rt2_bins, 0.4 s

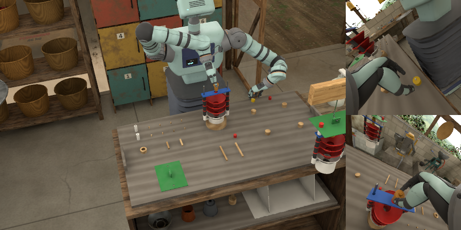R 404 -2 275, 7 25 -97, 96 -26 0, 12, tips 13 22 104, 13 55 105, 5 38 54. L 302 257 62, -26 0 -97, 1 100 -1, 22, tips 13 -15 104, 12 -64 105, 6 -36 62. Base. Camera 1873 -493 1306, -78 14 -62, 24 97 -8

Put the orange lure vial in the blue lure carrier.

0 130 126 127 128 132 128 255 128 128 128 128 128 128 128 128 128 124 129 120 128 128 128 185 128 128 128 128 128 128 128 128 128 128 128 128
